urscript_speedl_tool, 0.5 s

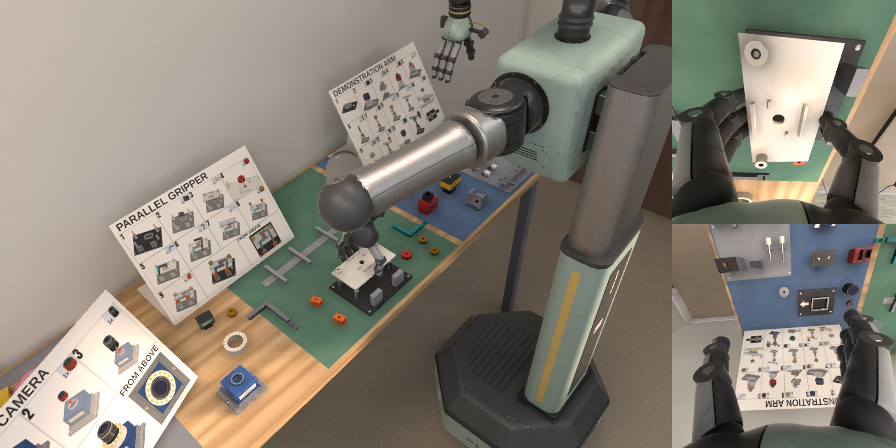R 281 755 1481, 0 100 0, -70 0 -72, 126, tips 0 -75 145, 23 74 147, 0 74 147, -23 74 147. L -23 1034 984, 0 100 -1, 72 -1 -69, 77, tips 0 50 145, 23 -44 147, 0 -45 146, -23 -45 147. Base. Camera 1098, -6 67 74, 100 9 0

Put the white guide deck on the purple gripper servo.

speedl(in_tool([0.000, 0.000, 0.000, 0.00, 0.00, 0.00]), a=5) # right
rq_move(0) # right
set_thumb([0.000, 0.000, 0.000]) # right
set_index([0.000, 0.000, 0.000]) # right
set_middle([0.000, 0.000, 0.000]) # right
set_ring([0.000, 0.000, 0.000]) # right
speedl(in_tool([0.000, 0.000, 0.000, 0.00, 0.00, 0.00]), a=5) # left
rq_move(141) # left
set_thumb([0.000, 0.028, 0.003]) # left
set_index([0.000, -0.012, 0.000]) # left
set_middle([0.000, -0.011, 0.000]) # left
set_ring([0.000, -0.014, 0.000]) # left
set_base([0.000, 0.000, 0.000])
